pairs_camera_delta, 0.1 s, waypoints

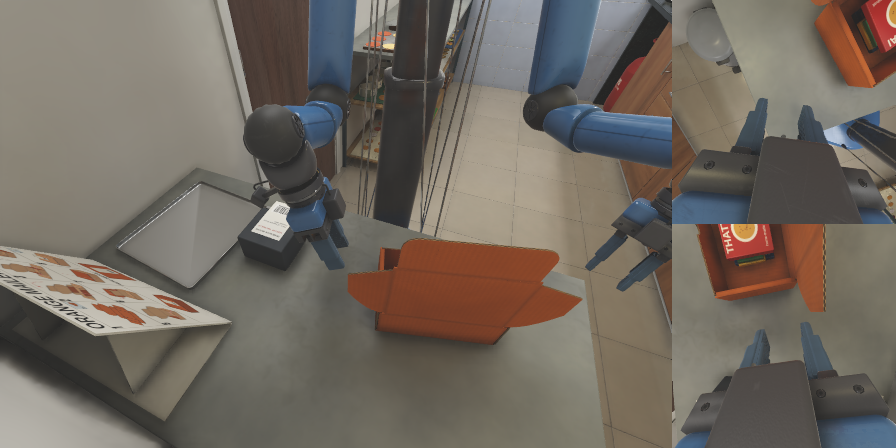R 2 48 528, 37 74 57, -16 65 -74, 40. L 468 83 525, -27 78 57, -60 -60 53, 40. Base. Camera 610, -2 -68 -73

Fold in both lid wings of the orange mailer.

R: position x=-7 y=+14 z=-15 rotation rx=+0.8 ry=+2.1 rz=+1.9 | L: position x=-31 y=+14 z=-33 rotation rx=-3.3 ry=+14.2 rz=+15.5 | base forward=+0 left=+1 turn_left=+0.0
